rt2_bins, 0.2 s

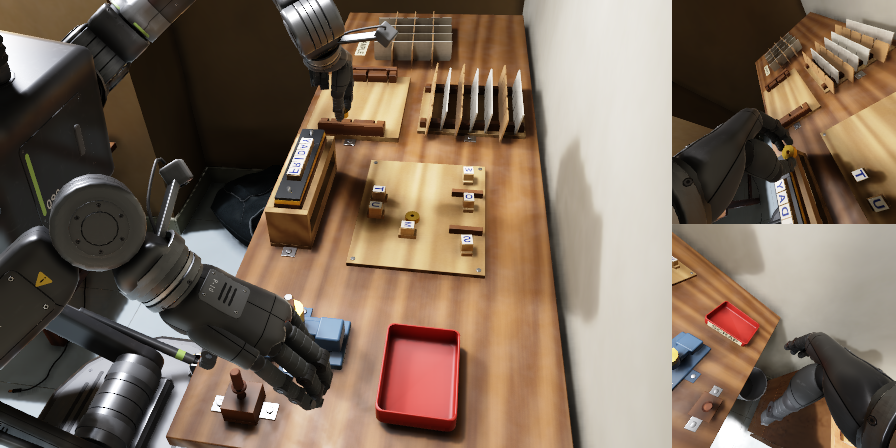R 503 -296 993, 0 0 -100, 100 0 0, 96, tips 15 -12 123, 21 106 124, 4 106 125, -13 107 122, -28 104 102. L 476 264 961, 0 0 -100, 6 -100 0, 16, tips 15 -29 124, 24 -60 125, 6 -60 125, -10 -43 56, -22 -41 51. Base. Camera 668 -618 1480, -18 73 -66, 98 19 -6

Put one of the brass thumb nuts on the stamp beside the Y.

0 128 128 128 128 128 128 0 128 128 128 128 128 128 128 128 128 128 128 128 128 128 128 104 131 127 129 127 178 251 128 128 128 128 128 128 128 128 128 128 128 128 128 128 128 128 128 128
